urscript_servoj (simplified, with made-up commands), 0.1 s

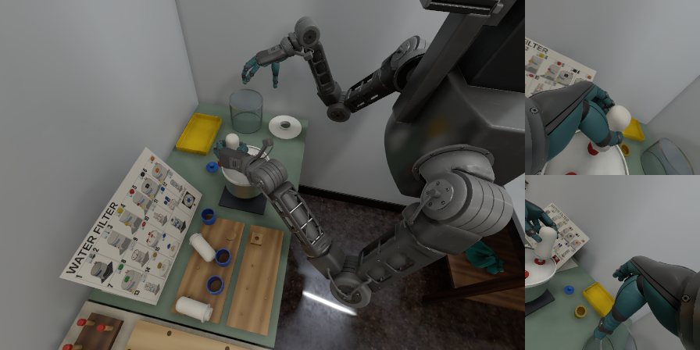R joints 20 17 5 131 33 -99 -3, 508 -244 1114, 24 9 -97, 91 33 25, 96, tips 15 -12 123, 21 106 124, 4 106 125, -13 107 122. L joints 14 20 -24 119 28 -53 73, 548 23 1055, 21 -86 -46, -97 -24 0, 38, tips 15 -20 124, 24 -73 125, 6 -73 125, -10 -42 56. Torso joints 392. Base. Camera 374 519 1638, 8 -56 -82, -98 -19 3
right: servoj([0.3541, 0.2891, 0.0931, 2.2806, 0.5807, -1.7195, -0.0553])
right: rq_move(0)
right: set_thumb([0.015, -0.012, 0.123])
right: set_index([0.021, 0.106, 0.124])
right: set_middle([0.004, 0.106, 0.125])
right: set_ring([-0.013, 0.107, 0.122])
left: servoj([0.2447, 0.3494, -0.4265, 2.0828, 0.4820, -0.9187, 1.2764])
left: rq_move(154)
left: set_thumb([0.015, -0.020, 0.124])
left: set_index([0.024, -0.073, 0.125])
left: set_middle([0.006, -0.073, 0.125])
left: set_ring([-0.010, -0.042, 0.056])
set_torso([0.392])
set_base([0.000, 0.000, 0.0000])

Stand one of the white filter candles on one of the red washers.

left: servoj([0.2446, 0.3503, -0.4259, 2.0819, 0.4817, -0.9180, 1.2760])
left: rq_move(193)
left: set_thumb([0.016, -0.037, 0.120])
left: set_index([0.023, -0.064, 0.123])
left: set_middle([0.006, -0.065, 0.123])
left: set_ring([-0.010, -0.041, 0.056])
